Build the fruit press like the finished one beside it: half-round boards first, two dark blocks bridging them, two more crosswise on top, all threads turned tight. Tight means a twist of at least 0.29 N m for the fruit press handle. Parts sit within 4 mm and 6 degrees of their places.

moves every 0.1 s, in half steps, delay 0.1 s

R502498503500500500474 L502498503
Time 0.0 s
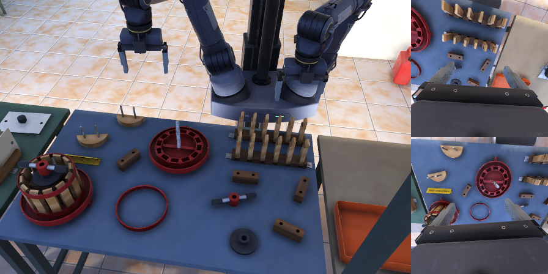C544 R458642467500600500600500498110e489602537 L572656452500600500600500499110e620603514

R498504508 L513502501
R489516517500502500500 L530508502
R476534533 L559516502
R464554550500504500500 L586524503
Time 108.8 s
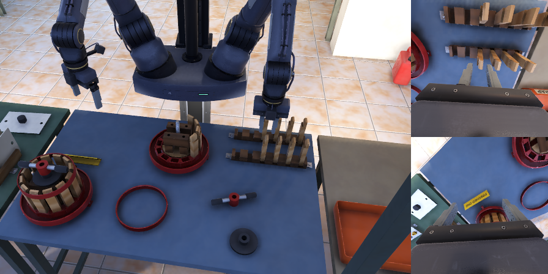C544 R406672469500600501580500439100e414571534 L556696458500600500599500485030e562578509

hold
hold
L498516501
L501536502
L501558502
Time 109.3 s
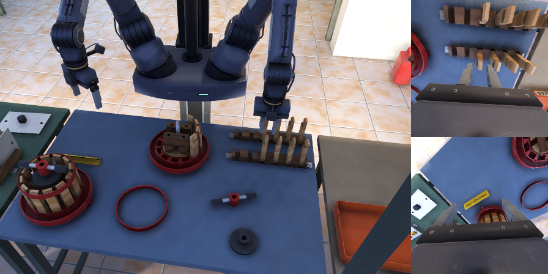C544 R406672469500600501580500439100e414571534 L556698458500600500599500485030e562580506

L501566502
L499554503
L499534503500502500470
L499516503
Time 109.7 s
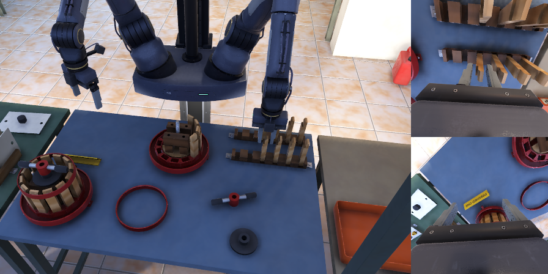C544 R406672469500600501580500439100e414571534 L556710458500600500599500485030e561585498

L501506502
hold
L501500502
hold
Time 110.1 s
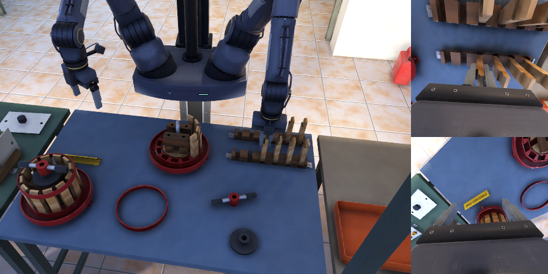C544 R406672469500600501580500439100e414571534 L556712458500600500599500484015e561585497

hold
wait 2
L499482503
L497464502500498500500
L488448501500490500500
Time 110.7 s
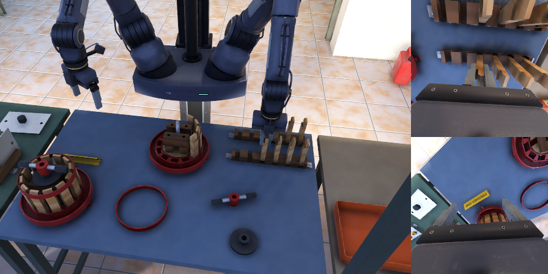C544 R406672469500600501580501439100e414571534 L556709458500600500599500485015e561584499

L474442498500478500500
L448442491500456500500
L425448488500438500500
L411450485500426500500
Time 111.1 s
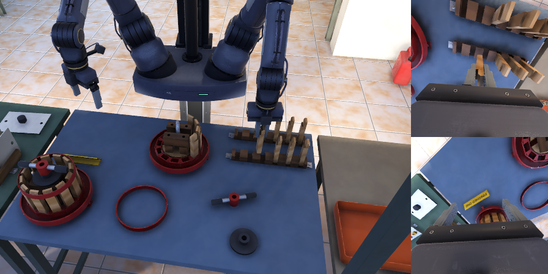C544 R406672469500600501580501439100e414571534 L547698456500600500599500512015e555578505

L405448487500420500500
L405446487500418500500
L403446485500418500500
L406448486500420500500
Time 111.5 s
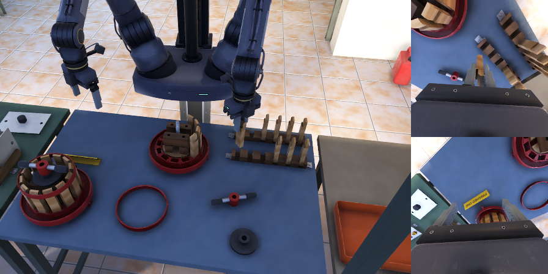C544 R406672469500600501580501439100e414571534 L527687453500600500577500564015e543575508

L405448487500418500500
L406448486498418501500
L406446486498418501500
L406446486498420501500
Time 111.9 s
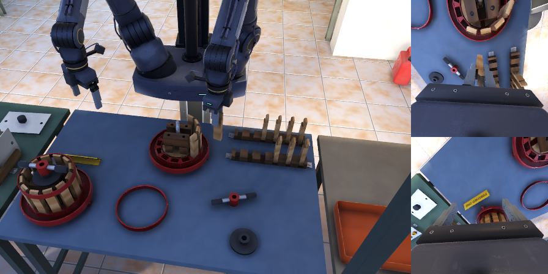C544 R406672469500600501580501439100e414571534 L507676449500600500530500595015e530574511

L407450487501420502500
L416466486501428502500
L425484488500434500500
L447522492500452500500
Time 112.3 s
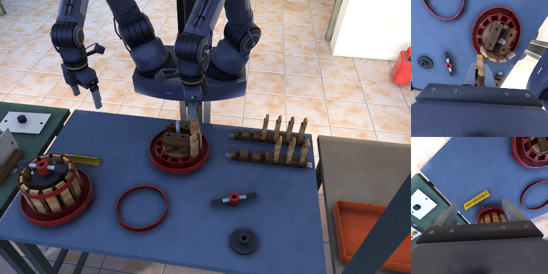C544 R406672469500600501580500439100e414571534 L490669446500600500479500598015e517576511

L466556496498468501500
L484582498498484501500
L496592501
L501592502
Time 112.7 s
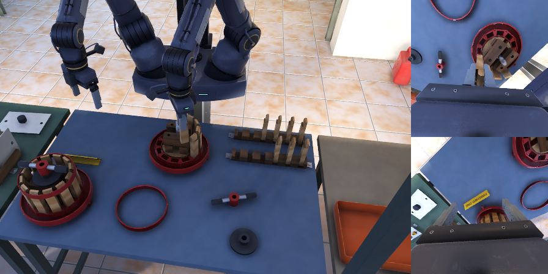C544 R406672469500600501580500439100e414571534 L484683445500600500464500593015e509582506

L504586502
L502560503
L502538503
L501518502
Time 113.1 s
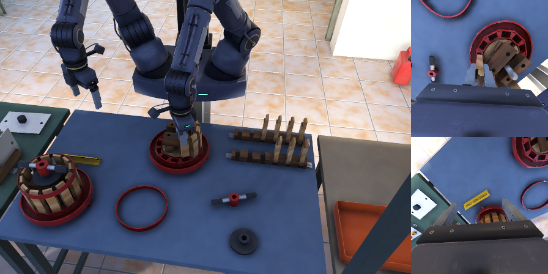C544 R406672469500600501580500439100e414571534 L485697445500600500464500593015e505587501

hold
hold
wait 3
L504496502
hold
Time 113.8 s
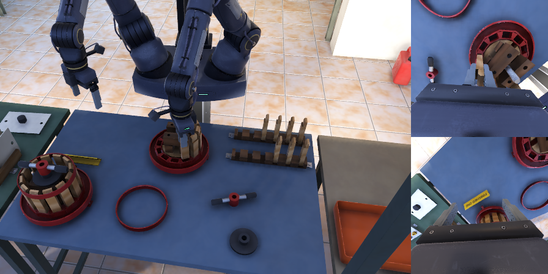C544 R406672469500600501580500439100e414571534 L485698445500600500464500593015e505587500

hold
hold
L501506502502498499500
L501512502501498497500
L503516501
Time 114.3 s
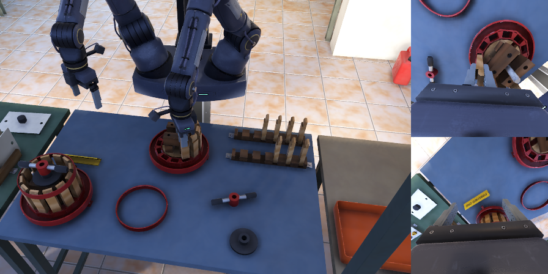C544 R406672469500600501580500439100e414571534 L485699445501600500464500593015e504588500

L503516501
L501520502
L501522502
L504522502
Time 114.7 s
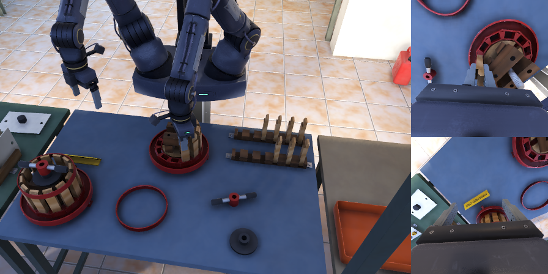C544 R406672469500600501580500439100e414571534 L485703445501600500464500593015e503590498

L502518503
hold
hold
L503500501
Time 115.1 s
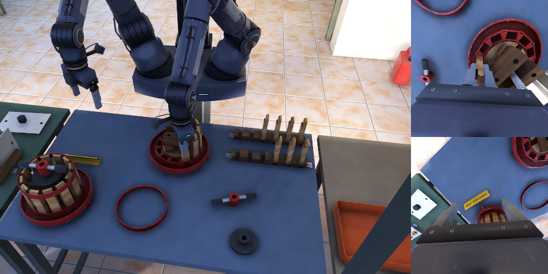C544 R406672469500600501580500439100e414571534 L485706445501600500464500593015e502591497

hold
L503500501500500500511
hold
hold
hold
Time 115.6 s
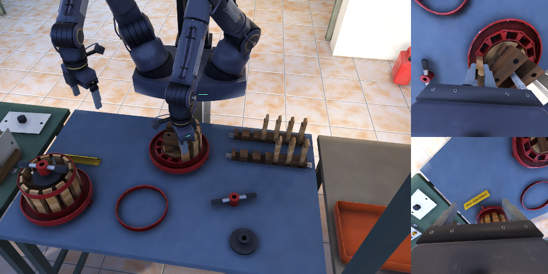C544 R406672469500600501580500439100e414571534 L485706445501600500464500593016e502591497

hold
hold
L501496502
L502484503
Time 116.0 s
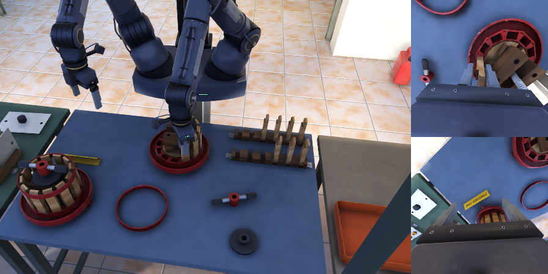C544 R406672469500600501580500439100e414571534 L485706445501600500464500593026e502591497

L502466503
L502438503500502500500
L508422504500506500504
L522428512500516500500
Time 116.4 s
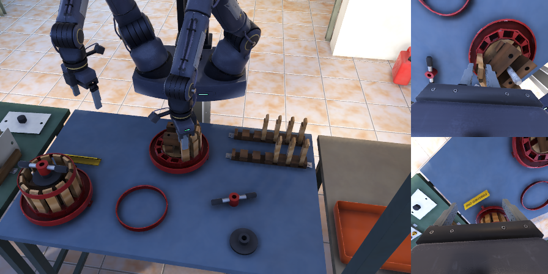C544 R406672469500600501580500439100e414571534 L485695445501600500465500594026e505586502

L540454521500530500500
L564480532500548500500
L582498539500564500500
L593506549500574500500
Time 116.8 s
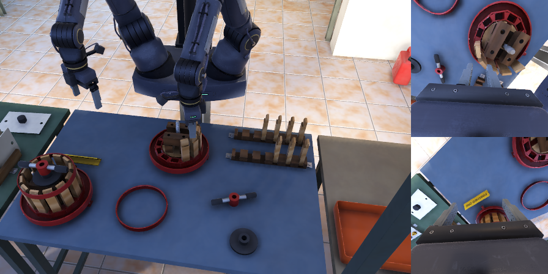C544 R406672469500600501580500439100e414571534 L497689451501600500496500600030e517579506

L595506549500576500500
L598506550500576500500
L598506550502576499500
L597508551502576499500
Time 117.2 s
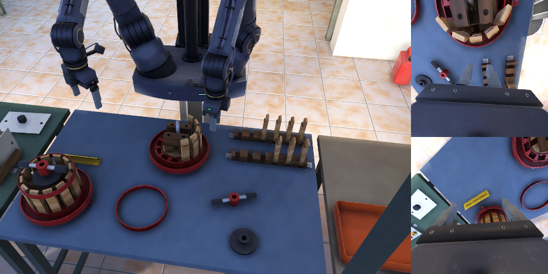C544 R406672469500600501580500439100e414571534 L516691461500600499548501588030e535574510

L595508549502576499500
L595508549500576500500
L595506549500576500500
L595506549502576499500
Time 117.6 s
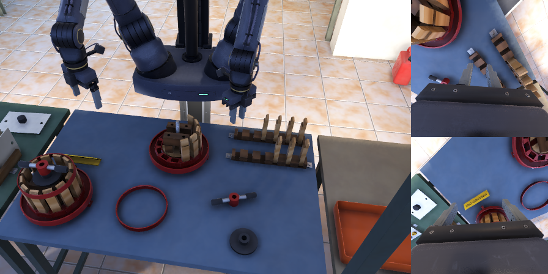C544 R406672469500600501580500439100e414571534 L536693471500600499586501551030e552572517

L593506549502576499500
L589506547502572499500
L577506540500562500500
L563504533499550498500
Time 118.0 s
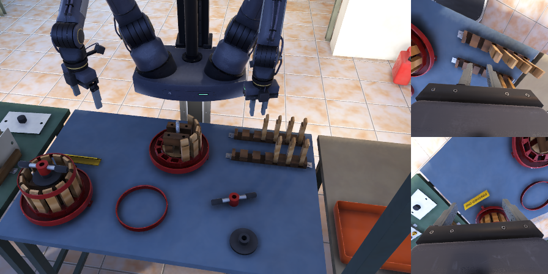C544 R406672469500600501580500439100e414571534 L553694480499600500600501504030e562572525

L545504525501536497500
L527508516502522499500
L512510507500510500500
L504508502500504500500
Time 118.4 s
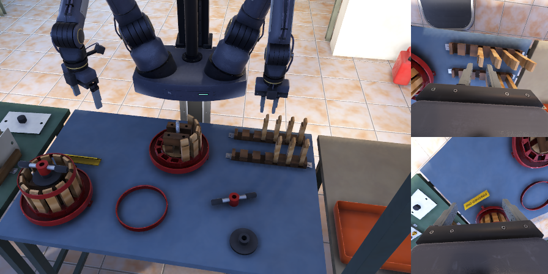C544 R406672469500600501580500439100e414571534 L560696483500600500599500486030e564572527

hold
hold
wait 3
L497500502
hold
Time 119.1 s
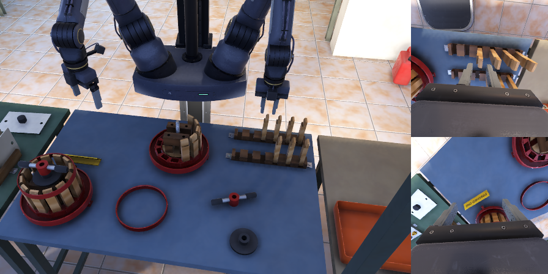C544 R406672469500600501580500439100e414571534 L560696483500600500599500485030e564573526

hold
hold
L501516502
L502534503
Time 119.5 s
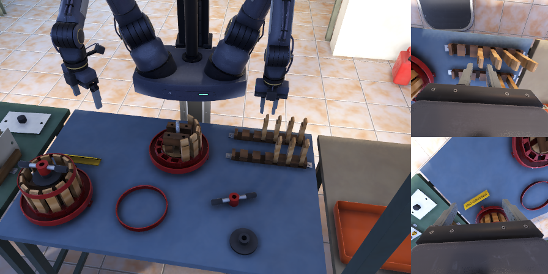C544 R406672469500600501580500439100e414571534 L560697483500600500599500485030e564573525

L501556504
L499566503
L499556503
L501534502498500501470
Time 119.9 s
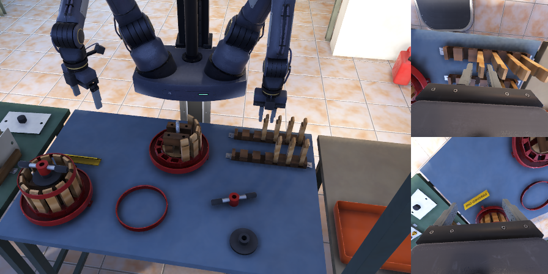C544 R406672469500600501580501439100e414571534 L560710483500600501599500485030e563578511

L501516502
L501506502
L500502500499500498500
hold
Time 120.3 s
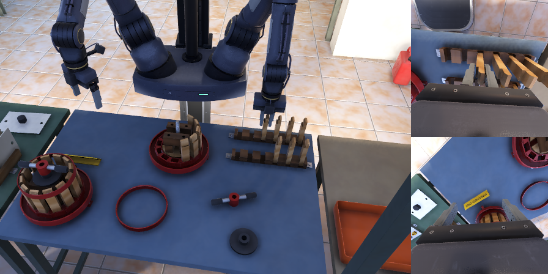C544 R406672469500600501580500439100e414571534 L560712484500600500599500485015e563579508

hold
hold
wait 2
L499482503500500500500
L499460503
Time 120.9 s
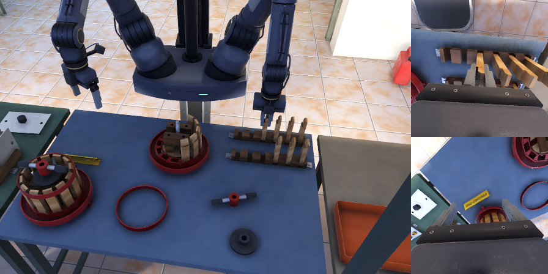C544 R406672469500600501580501439100e414571534 L560711483500600500599500485015e562578509

L498428501
L492406498500496500500
L473404489500484500500
L450422478500472500500
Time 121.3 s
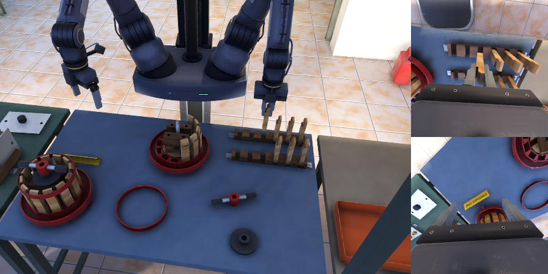C544 R406672469500600501580500439100e414571534 L558694483500600499599500489015e564572528

L422442466500460500500
L405458458500450500500
L398466455501444502500
L395466455501442502500
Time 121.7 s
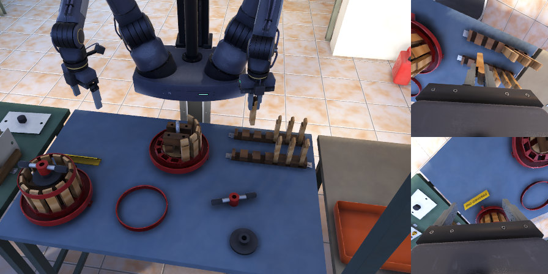C544 R406672469500600501580501439100e414571534 L540684474501600500598499522015e559571527

L394464453498442501500
L394464453498444501500
L396466456498444501500
L398468455500444500500
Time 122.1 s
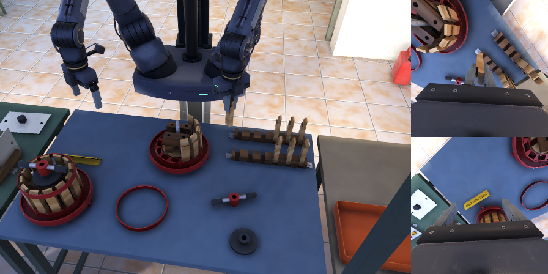C544 R406672469500600501580501439100e414571534 L516677463501600500578499562015e548571519

L397466453500442500500
L397466453501442502500
L398466455498442501500
L401468456498444501500
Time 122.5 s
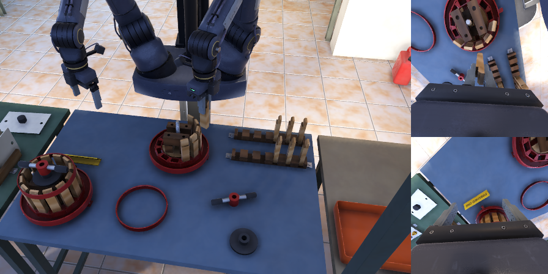C544 R406672469500600501580501439100e414571534 L497671454501600501551499586015e533573512

L403478456498448501500
L413496459498452501500
L434530469500462500500
L456562481498474501500
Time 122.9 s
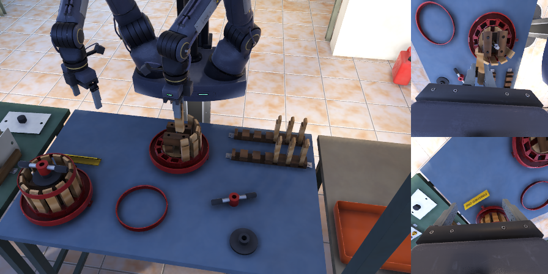C544 R406672469500600501580500439100e414571534 L479670446501600501521499598015e518579506

L480586492498488501500
L494592499
L503592501
L504584502
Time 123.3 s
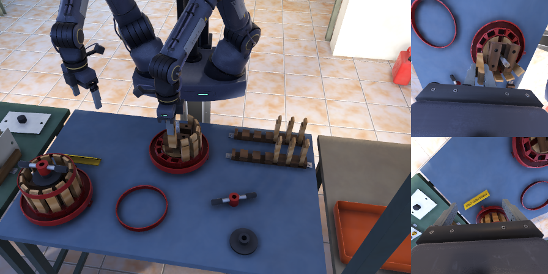C544 R406672469500600501580500439100e414571534 L476689445501600500515500599015e511585499

L502562503
L502540503
L501518502
hold
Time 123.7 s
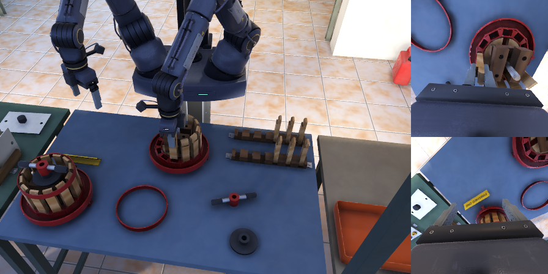C544 R406672469500600501580500439100e414571534 L476698445500600500515500599015e508589496

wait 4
L504496502
hold
L504498502
hold
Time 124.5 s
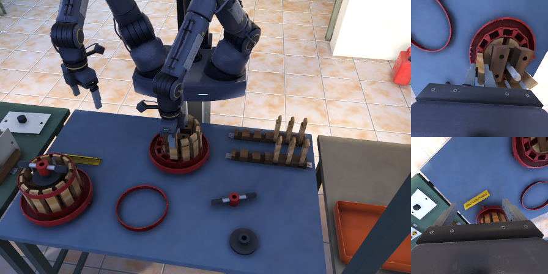C544 R406672469500600501580500439100e414571534 L477698445500600500515500599015e509589496

hold
L501504502
L501512502499498498500
L501516502
L501516502
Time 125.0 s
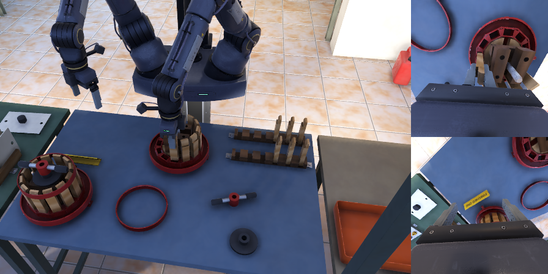C544 R406672469500600501580500439100e414571534 L477700445501600500515500599015e507590495

L503518501
L503522501
L504522502
L502518503
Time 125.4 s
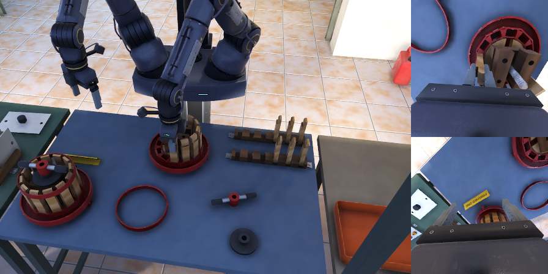C544 R406672469500600501580500439100e414571534 L477705445501600500515500599015e506592493

L502510503
hold
L503500501
hold
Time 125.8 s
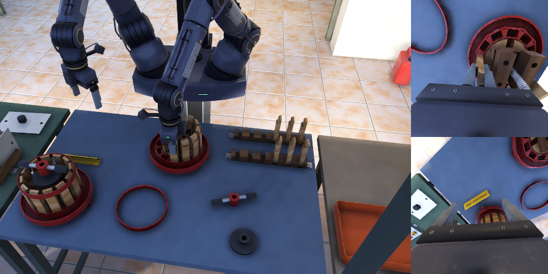C544 R406672469500600501580500439100e414571534 L477706445501600500515500599015e506593493

L503500501500500500511
hold
hold
hold
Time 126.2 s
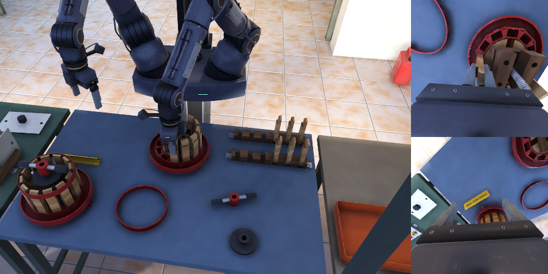C544 R406672469500600501580500439100e414571534 L477706445501600500515500599024e506593493

hold
hold
L501496502
L501484502
L501466502
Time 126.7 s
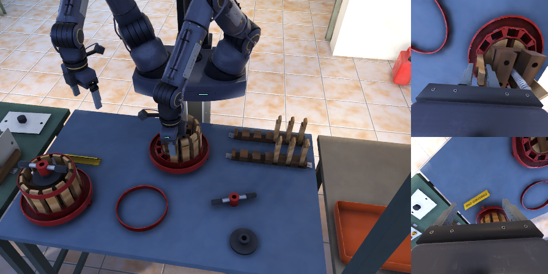C544 R406672469500600501580500439100e414571534 L477705445501600500515500599026e506592493

L504438502500502500500
L509420503500504500504
L529428504500514500500e545464521
L550454507500524500500e555470511
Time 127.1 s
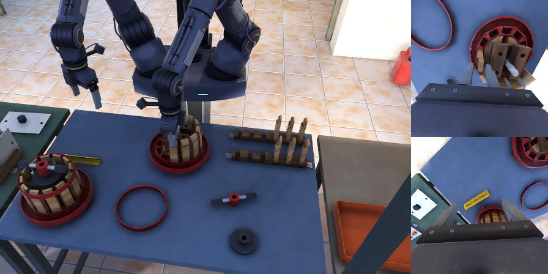C544 R406672469500600501580500439100e414571534 L479692445501600499519500598030e512586498

L579480507500538500500
L598498509500548500500
L611506512500554500500
L611506512500554500500
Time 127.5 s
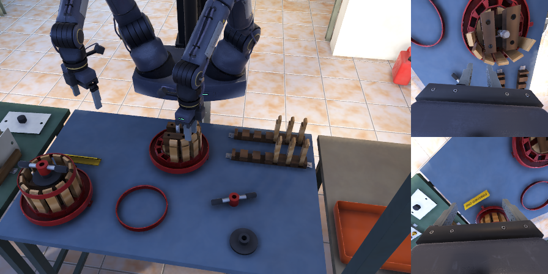C544 R406672469500600501580500439100e414571534 L497690446501600499548501588030e526581499

L616506512500556500500
L611506512502556499500
L613508511502556499500
L611508512500556500500
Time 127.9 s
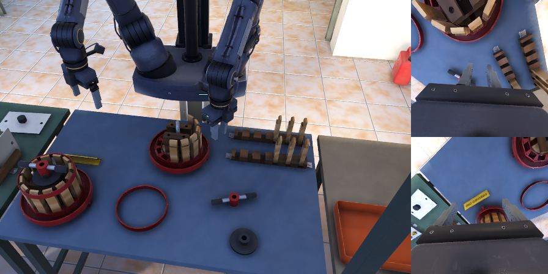C544 R406672469500600501580500439100e414571534 L520692449500600499578500562030e543579501

L611506512500556500500
L613506511500556500500
L610506511502556499500
L611506512502556499500
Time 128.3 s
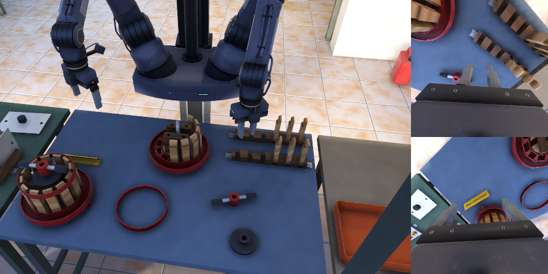C544 R406672469500600501580500439100e414571534 L543693451500600500596500528030e557579505

L606506511500554500500
L596506511500548500500
L576504509499540498500
L560504508501530497500
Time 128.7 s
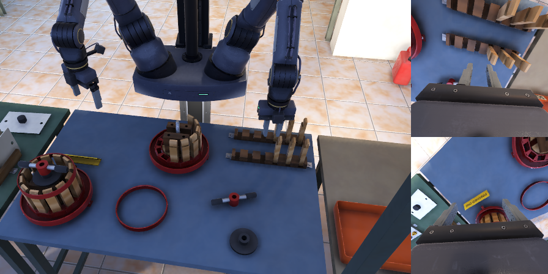C544 R406672469500600501580500439100e414571534 L562695453500600500600500493030e567580508

L534506504499518498500
L516510502500508500500
L502508503
hold
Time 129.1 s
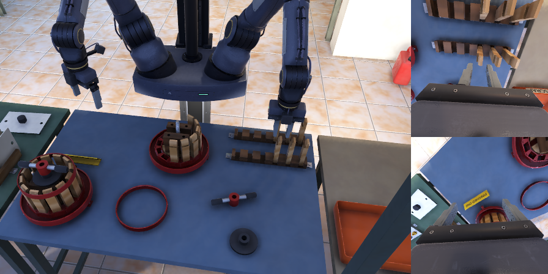C544 R406672469500600501580500439100e414571534 L567696453500600500599500485030e569581508

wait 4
L498498501
hold
hold
hold
L499516503
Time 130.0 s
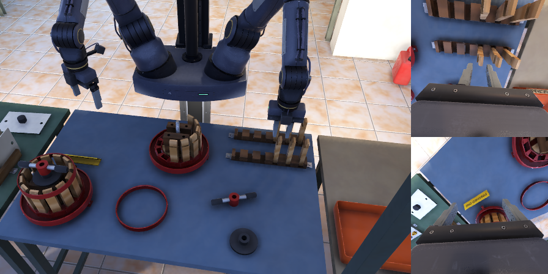C544 R406672469500600501580500439100e414571534 L567696453500600500599500485030e568581508

L499536503500502500500
L501558502
L501566502
L499554503
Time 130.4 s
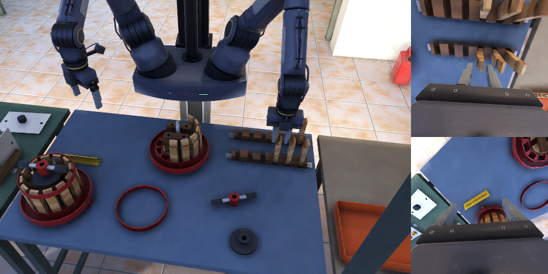C544 R406672469500600501580500439100e414571534 L567707453500600500599500485030e569586501

L499536503500500500470
L501516502
L501508502
hold
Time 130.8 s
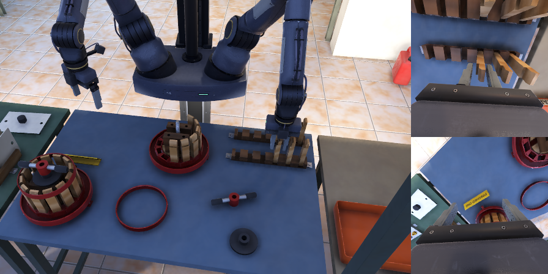C544 R406672469500600501580500439100e414571534 L567712453500600500599500485016e569588497

hold
hold
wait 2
L498482501
L497462502
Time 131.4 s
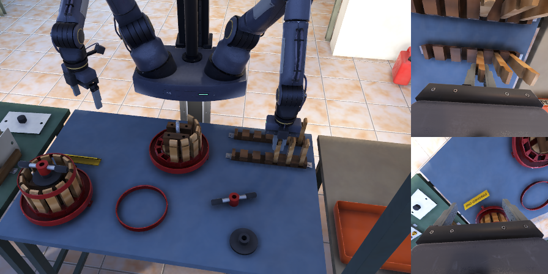C544 R406672469500600501580501439100e414571534 L567711453500600500599500485015e569588498

L486434500500496500500
L469416501500490500500
L443412497500482500500
L421426497500476500500
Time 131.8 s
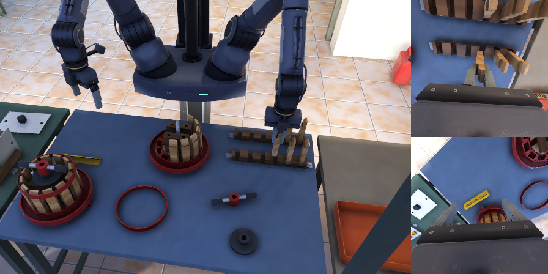C544 R406672469500600501580501439100e414571534 L563698453500600500599500489015e566581507

L404444497500472500500
L397452497500468500500
L395458498500468500500
L394458496500466500500
